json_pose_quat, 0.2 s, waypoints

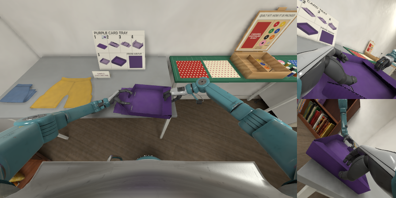R 502 -139 48, 4 33 -94, 10 94 33, 33, tips 15 23 124, 21 71 126, 4 70 124. L 518 131 47, -8 -96 -28, -97 13 -18, 62, tips 16 -9 124, 21 -85 126, 7 -87 125. Base. Head 0 55. Camera 123 0 601, 57 0 -82, 0 -100 0
{"right": {"position": [0.502, -0.139, 0.048], "rotation": [0.012, 0.053, 0.984, 0.167], "gripper": 0.033, "thumb": [0.015, 0.023, 0.124], "index": [0.021, 0.071, 0.126], "middle": [0.004, 0.070, 0.124]}, "left": {"position": [0.518, 0.131, 0.047], "rotation": [0.402, 0.484, -0.635, 0.448], "gripper": 0.062, "thumb": [0.016, -0.009, 0.124], "index": [0.021, -0.085, 0.126], "middle": [0.007, -0.087, 0.125]}, "base": [0.000, 0.000, 0.000], "head": [0.000, 0.961]}

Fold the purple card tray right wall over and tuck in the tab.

{"right": {"position": [0.502, -0.135, 0.036], "rotation": [0.007, 0.054, 0.990, 0.133], "gripper": 0.031, "thumb": [0.015, 0.024, 0.125], "index": [0.021, 0.070, 0.126], "middle": [0.004, 0.069, 0.125]}, "left": {"position": [0.516, 0.131, 0.044], "rotation": [0.406, 0.483, -0.635, 0.445], "thumb": [0.015, -0.010, 0.125], "middle": [0.004, -0.086, 0.125]}}
